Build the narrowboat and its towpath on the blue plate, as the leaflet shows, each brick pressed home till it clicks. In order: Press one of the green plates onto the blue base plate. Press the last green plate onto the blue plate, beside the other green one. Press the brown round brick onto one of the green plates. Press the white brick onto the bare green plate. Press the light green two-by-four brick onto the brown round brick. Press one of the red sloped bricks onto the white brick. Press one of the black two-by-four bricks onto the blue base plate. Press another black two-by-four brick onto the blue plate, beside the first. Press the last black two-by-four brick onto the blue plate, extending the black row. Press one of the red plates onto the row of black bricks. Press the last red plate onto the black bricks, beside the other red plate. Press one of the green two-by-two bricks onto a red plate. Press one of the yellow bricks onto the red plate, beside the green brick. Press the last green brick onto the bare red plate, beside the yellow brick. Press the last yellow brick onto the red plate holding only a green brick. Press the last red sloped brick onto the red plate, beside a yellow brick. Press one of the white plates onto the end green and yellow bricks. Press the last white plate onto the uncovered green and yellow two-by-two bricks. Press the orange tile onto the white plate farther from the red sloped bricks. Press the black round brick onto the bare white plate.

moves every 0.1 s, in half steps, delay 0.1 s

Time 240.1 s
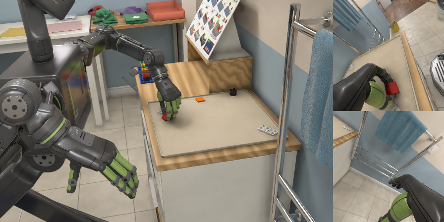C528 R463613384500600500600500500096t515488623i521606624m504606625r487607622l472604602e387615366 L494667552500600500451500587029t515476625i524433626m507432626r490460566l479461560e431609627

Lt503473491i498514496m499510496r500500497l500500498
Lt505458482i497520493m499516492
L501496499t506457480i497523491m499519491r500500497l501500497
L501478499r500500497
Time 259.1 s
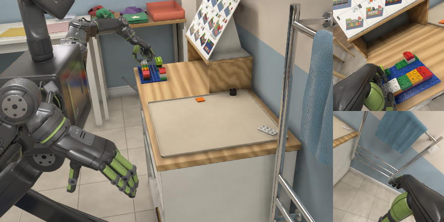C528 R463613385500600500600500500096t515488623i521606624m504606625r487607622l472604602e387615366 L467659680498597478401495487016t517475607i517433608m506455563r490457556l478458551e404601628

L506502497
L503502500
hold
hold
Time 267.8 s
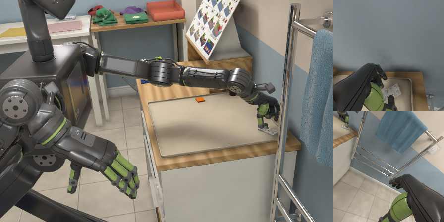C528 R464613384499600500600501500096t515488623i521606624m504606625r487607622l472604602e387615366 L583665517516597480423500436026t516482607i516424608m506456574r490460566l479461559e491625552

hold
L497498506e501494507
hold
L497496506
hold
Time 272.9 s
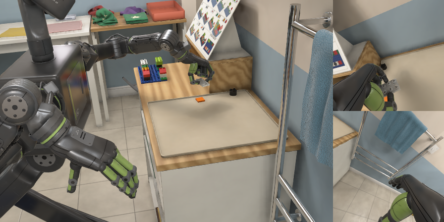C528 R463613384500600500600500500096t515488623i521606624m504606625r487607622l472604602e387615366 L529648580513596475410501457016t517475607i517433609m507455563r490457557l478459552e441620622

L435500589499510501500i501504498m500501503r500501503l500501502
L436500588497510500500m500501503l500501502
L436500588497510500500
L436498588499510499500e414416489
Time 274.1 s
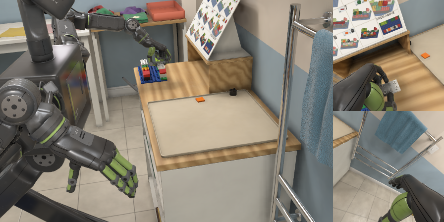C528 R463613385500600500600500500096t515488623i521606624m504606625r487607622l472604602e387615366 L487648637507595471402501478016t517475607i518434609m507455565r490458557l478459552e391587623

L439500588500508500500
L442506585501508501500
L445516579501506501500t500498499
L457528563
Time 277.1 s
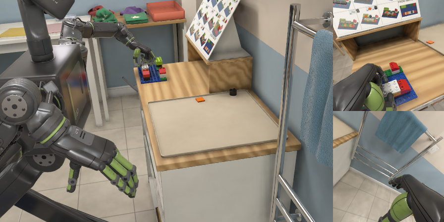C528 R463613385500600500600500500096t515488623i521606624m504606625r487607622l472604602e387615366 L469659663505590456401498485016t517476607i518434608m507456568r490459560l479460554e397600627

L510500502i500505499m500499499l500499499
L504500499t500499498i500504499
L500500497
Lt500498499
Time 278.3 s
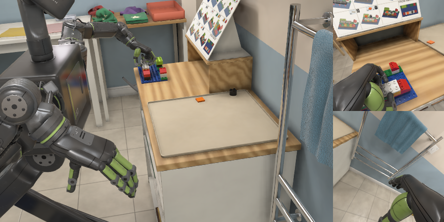C528 R463613385500600500600500500096t515488623i521606624m504606625r487607622l472604602e387615366 L469659664505590456401498485016t517475607i517433608m507456566r490459559l478459553e398601627

L501482499t500501500i500495500m500500502r500500502l501500502
L501478499i500497499m500501504
L501484499m500501505r500500503l500500502
Lm500500504l500500502
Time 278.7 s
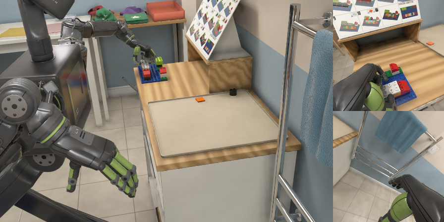C528 R463613385500600500600500500096t515488623i521606624m504606625r487607622l472604602e387615366 L469656664505590456401498485021t517478607i517428608m507456569r490459561l479460556e397600627

Lm500500503r500500502
Lr500500502l500500502
L501498499503500500500t500494499i500506500r500501503l501501502
L501498499513500502500t501488499i501512500
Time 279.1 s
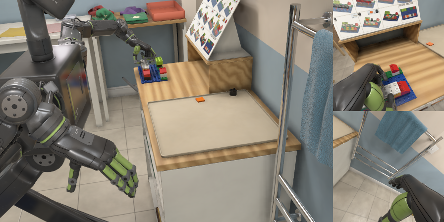C528 R463613385500600500600500500096t515488623i521606624m504606625r487607622l472604602e387615366 L469655664505590456401498485021t517478607i517428608m506457574r490459564l478460558e397600627

L501498499524502503500t501489500i502512500
L501498499530502503500i501505500
L501500499530502503500t500497500i501505500
L501500499530502503500t500497500i500503500
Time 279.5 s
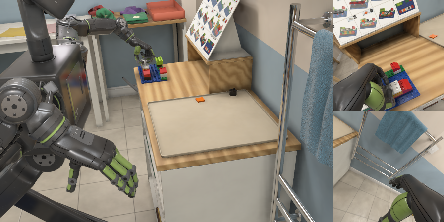C528 R463613385500600500600500500096t515488623i521606624m504606625r487607622l472604602e387615366 L469656664503596472401499486003t518466607i518439608m507457574r490460566l479461559e392598625

L501500499531500501500t500502498i501507497m500500499r500500499l500500499
L501500499531500501500t500502500i500501500m499500500r500501500l500499500
L501500499530502503500t500497498i500504498r500500499
L501504499518502502500t501487494i502510494m500500497r500500497l500499498
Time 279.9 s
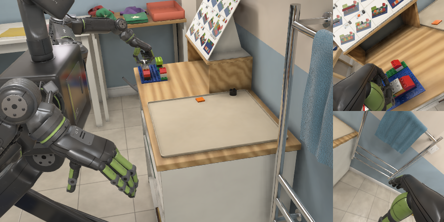C528 R463613385500600500600500500096t515488623i521606624m504606625r487607622l472604602e387615366 L469656665501600494401500486001t518466606i519444607m506457574r490460566l479461559e387594623

L501510499t500498499i500501500m500500501r500499500l500501500
L500516500t500502502i499495503r500500501l500501501
L499520499t500503503r500500502
L496526498i499495503
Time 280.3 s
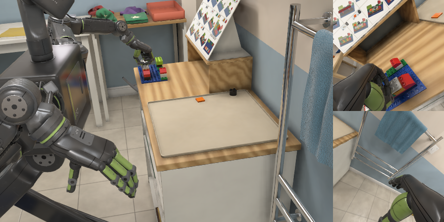C528 R463613385500600500600500500096t515488623i521606624m504606625r487607622l472604602e387615366 L469658665501600500401501487000t518461604i519447605m506457574r490460566l478461559e385593623

L496536498i499495504
L494538500t499504503i498494505
L496540498t499504504i498494506
L496540498t500502502i499497504m500500499
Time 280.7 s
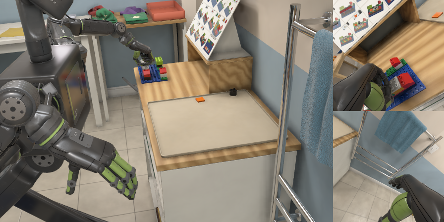C528 R463613384500600500600500500096t515488623i521606624m504606625r487607622l472604602e387615366 L469659665503600500401503486000t518460603i519446604m506457575r490460566l478461560e385594623

L496536498t501498500i500501502m500500497r500500497l501499498
L500518500t501494498i500504500
L503496500t501491497i501507499m500500497r500500497l501500497
L503482500t501492497m500500497r500500497l501500498
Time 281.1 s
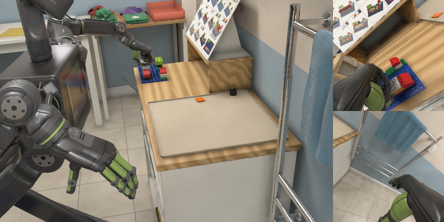C528 R463613384500600500600500500096t515488623i521606624m504606625r487607622l472604602e387615366 L469659665501600499401501487000t518459603i520447603m506457572r490460564l479460558e386594623

L501474499t500505503i499495504m500500502r500500502l500500502
L500478497m500500502l500500502
Lm500500502
Lm500500502r500500502l500500501
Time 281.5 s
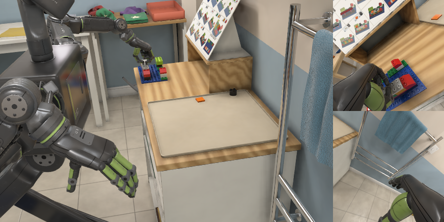C528 R463613385500600500600500500096t515488623i521606624m504606625r487607622l472604602e387615366 L469655665500600500401500487000t518462606i519443608m506457572r490460565l479461558e385592622

hold
L501492499t500509501i499492500
L503470497t498518501i497482500
L509454486i498484500
L529454457t499510500
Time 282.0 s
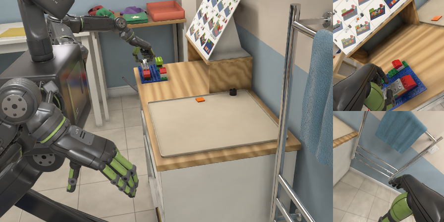C528 R463613385500600500600500500096t515488623i521606624m504606625r487607622l472604602e387615366 L469653665500600500401500487012t518472607i517434608m506457574r490460566l479461559e385591622

L549464432499498501500
L558480418
L562492414497496500500
L562498411
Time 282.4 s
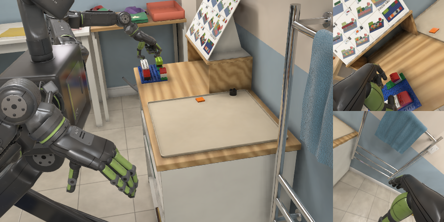C528 R463613385500600500600500500096t515488623i521606624m504606625r487607622l472604602e387615366 L477646653500600499401500486026t517482607i516424608m506457574r490460566l479461559e386586621

L562500411497496500500
L562500411497496500500
L562500411496496498500
L561498412496494498500
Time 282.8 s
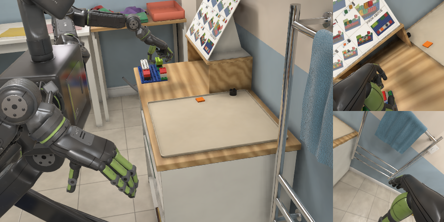C528 R463613385500600500600500500096t515488623i521606624m504606625r487607622l472604602e387615366 L490645634500600498401500483026t517482607i516424608m506457574r490460566l479461559e393584623

L561500412497494500500
L562500411497496500500
L562500411497496500500
L562500411497494500500
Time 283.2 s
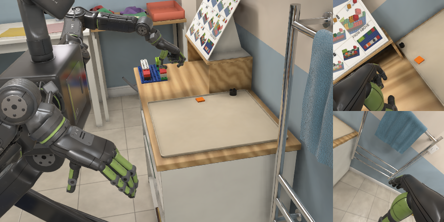C528 R463613385500600500600500500096t515488623i521606624m504606625r487607622l472604602e387615366 L503645615501600495402500479026t517482607i516424608m506457574r490460566l479461559e404589627

L564500412
L565500414499496499500
L567506423499496499500e603582482
L568524441497496500500
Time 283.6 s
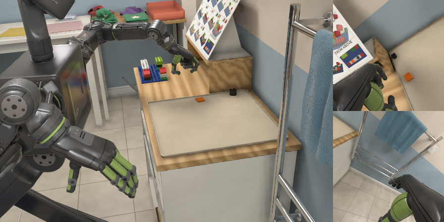C528 R463613385500600500600500500096t515488623i521606624m504606625r487607622l472604602e387615366 L516645596502600494403500476026t517482607i516424608m506457574r490460566l479461559e424607628

L559544460
L534572480499498499500
L512584495499498499500
L500572500
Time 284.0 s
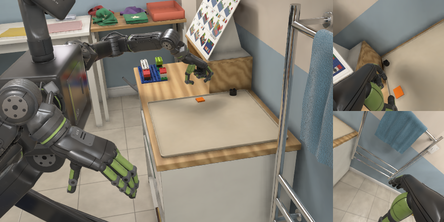C528 R463613384499600500600501500096t515488623i521606624m504606625r487607622l472604602e387615366 L528654587502600492404500473026t517482607i516424608m506457574r490460566l479461559e438619624

L499546501
L500522500
hold
hold
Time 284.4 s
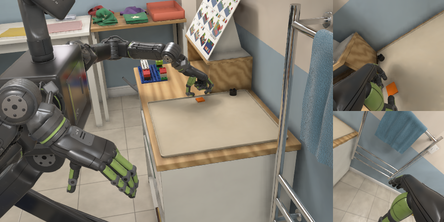C528 R463613384500600500600500500096t515488623i521606624m504606625r487607622l472604602e387615366 L528666587502600491404500473026t517482607i516424608m506457574r490460566l479461559e437621623

hold
hold
hold
L500500503
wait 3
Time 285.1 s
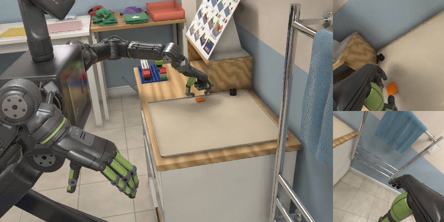C528 R463613384500600500600500500096t515488623i521606624m504606625r487607622l472604602e387615366 L528666587502600491404500473026t517482607i516424608m506457574r490460566l479461559e437621624

L504518502
L507536502
L504536502
L503522500
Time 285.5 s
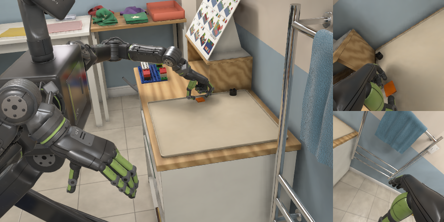C528 R463613384500600500600500500096t515488623i521606624m504606625r487607622l472604602e387615366 L529671587502600491404500473026t517482607i516424608m506457574r490460566l479461559e437623623

L500510500
hold
L500502500
hold
Lt500495499i500505500
hold
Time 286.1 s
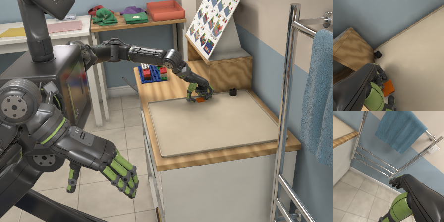C528 R463613384500600500600500500096t515488623i521606624m504606625r487607622l472604602e387615366 L529672587503600491404500473027t517482607i516424608m506457574r490460566l479461559e437624623

Li500505500
Lt500498500i500505500
Li500505500
Li500505500
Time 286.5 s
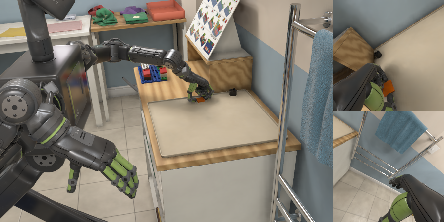C528 R463613384500600500600500500096t515488623i521606624m504606625r487607622l472604602e387615366 L529672588502600491404500473019t517477606i517430607m506457574r490460566l479461559e437624623

Lt501497500i501505500
Lt500501500i500501500
L500502500t500498499i500502499m500500499r500500499l500500499
Lt500496499i500504499m500500497r500500497l500500497
Ll501500497
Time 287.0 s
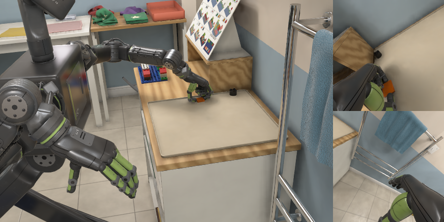C528 R463613384500600500600500500096t515488623i521606624m504606625r487607622l472604602e387615366 L529672587502600491404500473016t517476606i517433607m506457574r490460566l479461559e437624623

Lt501496499i501505499m500500497r500500497
Lt500496499m500500497r500500497l501499498
Lm500500497r500500497l500500498
Lm500500497r500500497l500500498
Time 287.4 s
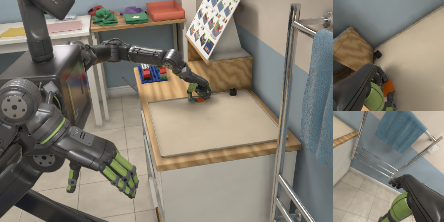C528 R463613384500600500600500500096t515488623i521606624m504606625r487607622l472604602e387615366 L529672587502600491404500473015t517475606i517433608m506456569r490460562l479460555e437624623

L500498500m500500497r500500497l500500498
L501482499
L503460500m500500497r500499498l500499498
L503428503
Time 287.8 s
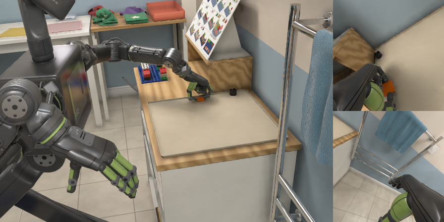C528 R463613384500600500600500500096t515488623i521606624m504606625r487607622l472604602e387615366 L529670587502600491404500473015t517475607i518433608m506456566r490460558l479460553e437623623

L499406501
L485402508499502499500m500499498r499499499l500499499
L468416518497504500500
L447448546
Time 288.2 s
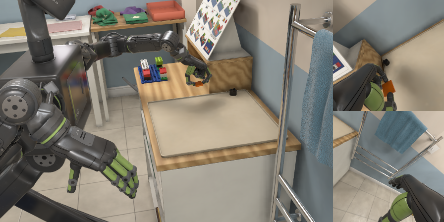C528 R463613384499600500600501500096t515488623i521606624m504606625r487607622l472604602e387615366 L527651589503600491404501474016t517475607i518433608m506456563r490459557l478459551e437618624

L434482570497502500500m500499500r500499499
L434498587494504500500
L439500593
L443498598497502500500
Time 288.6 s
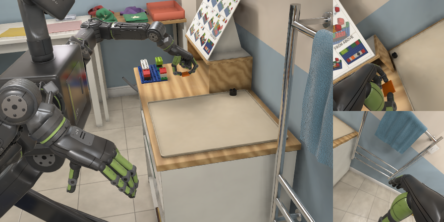C528 R463613385500600500600500500096t515488623i521606624m504606625r487607622l472604602e387615366 L511647606503599489403500476016t517475607i518433608m506455563r490458556l478458551e413597628

L443498598496504498500e427430485
L444498596496504498500e437452484
L444498596496504498500e450472486
L444500596e458490489
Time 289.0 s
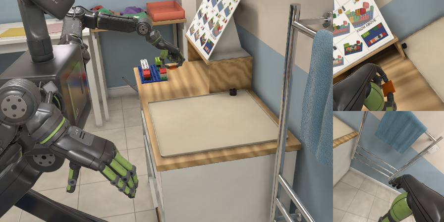C528 R463613384500600500600500500096t515488623i521606624m504606625r487607622l472604602e387615366 L501647624503599486402500479016t517475607i518433608m506455563r490458556l478458551e402587626

L446500595497504500500
L446500595496504501500
L443498595496504501500
L445498594499504501500
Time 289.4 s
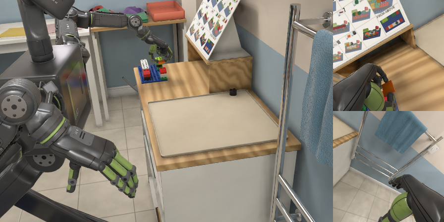C528 R463613385500600500600500500096t515488623i521606624m504606625r487607622l472604602e387615366 L488647645503598483402500481016t517475607i518433608m506455563r490458556l478458551e394587624

L445500594499504501500
L446500592499504501500
L447500594500504500500
L449510590500504500500
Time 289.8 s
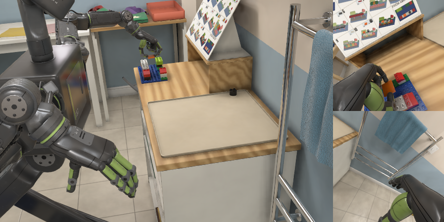C528 R463613385500600500600500500096t515488623i521606624m504606625r487607622l472604602e387615366 L476647665503598481401500484016t517475607i518433608m506455563r490458556l478458551e393591625

L454522580
L468530554
L483534526
L494522508
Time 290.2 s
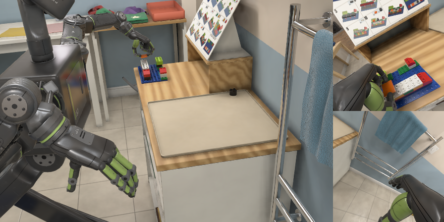C528 R463613385500600500600500500096t515488623i521606624m504606625r487607622l472604602e387615366 L467654680503598480401500485016t517475607i518433608m506455563r490458556l478458551e400598627

hold
hold
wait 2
L503498497
L504498496
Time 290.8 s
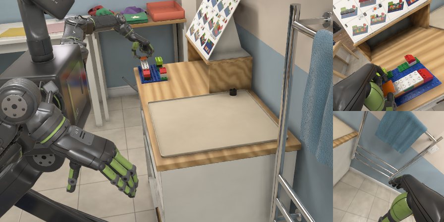C528 R463613385500600500600500500096t515488623i521606624m504606625r487607622l472604602e387615366 L467655680503598481401500485016t517475607i518433608m506455563r490458556l478458551e401598627

hold
hold
hold
L500508497503500503500
L500518497503500506500
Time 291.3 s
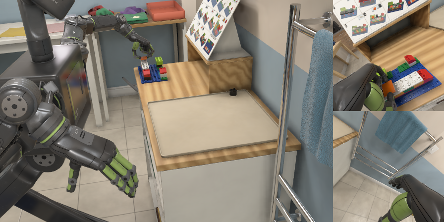C528 R463613385500600500600500500096t515488623i521606624m504606625r487607622l472604602e387615366 L467655680502598481401500485016t517475607i518433608m506455563r490458556l478458551e401598627

L501516499503500506500
L504510502
L504504502
L504500502
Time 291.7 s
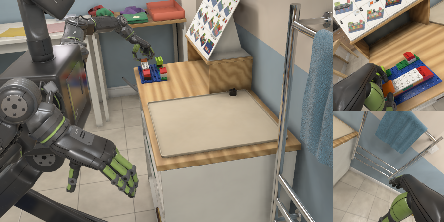C528 R463613385500600500600500500096t515488623i521606624m504606625r487607622l472604602e387615366 L467658680499598482401497485016t517475607i518433608m506455563r490458556l478458551e401598627

L501500501
L497500500
L496500496
L499500493
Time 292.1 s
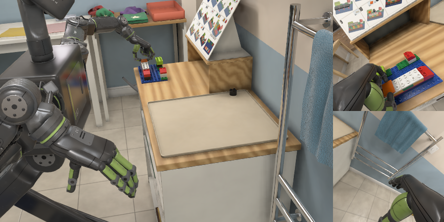C528 R463613385500600500600500500096t515488623i521606624m504606625r487607622l472604602e387615366 L467658680500598483401497485016t517475607i518433608m506455563r490458556l478458551e402598628

L503500494
L507500496
L507500499
L504500502
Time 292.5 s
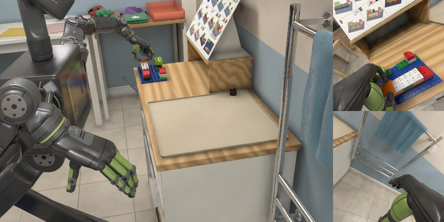C528 R463613385500600500600500500096t515488623i521606624m504606625r487607622l472604602e387615366 L467658680499598483401497485016t517475607i518433608m506455563r490458556l478458551e401598627

L501500501
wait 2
Lt500498499i500503499
L500498500t500500501i500501500
L500494500t500502500i500498500
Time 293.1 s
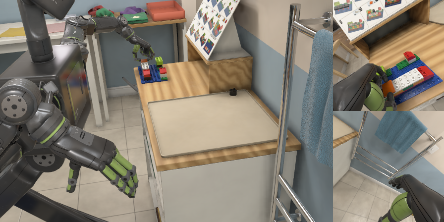C528 R463613385500600500600500500096t515488623i521606624m504606625r487607622l472604602e387615366 L467658680499598483401497485016t517475607i517433608m506455563r490458556l478458551e401598627

L500490500t500505500i500496500
L501484499t499505500i499494500m500501503r500501502l500501501
L501482499501500499500t499503500m500501506r500503503l501503503
L490486495510502499500m500500506r500501506l501502505
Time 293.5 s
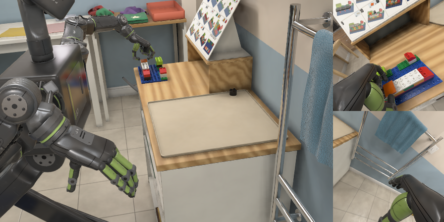C528 R463613385500600500600500500096t515488623i521606624m504606625r487607622l472604602e387615366 L467656680500598483401497485023t517480607i517428608m506455565r490459557l478459552e401598627

L478492493518502499500i500500499m500500506r500500504l500501503
L469494493523502498500m500501505r500501503l500500502
L472498493521502500500m500501504r500500502l500500502
L485504495513500499500r500500502
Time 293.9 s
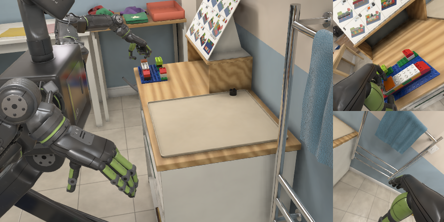C528 R463613385500600500600500500096t515488623i521606624m504606625r487607622l472604602e387615366 L462655680500600496401500486023t516480607i517427607m506456572r490461563l478461556e392594625

L497510497r500500502l500500502
L501514499m500500501r500500502
L501516499l501500502
L499516499
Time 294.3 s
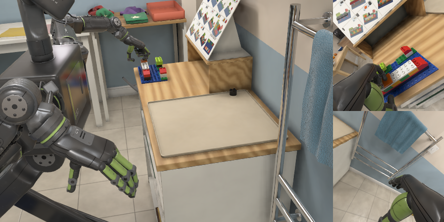C528 R463613385500600500600500500096t515488623i521606624m504606625r487607622l472604602e387615366 L460657680501600500401501486023t516480607i517427607m506457574r490460565l478461558e389593624

L499518499r500500501
L497520500i499499502
L496520498i499499503
Li499499504
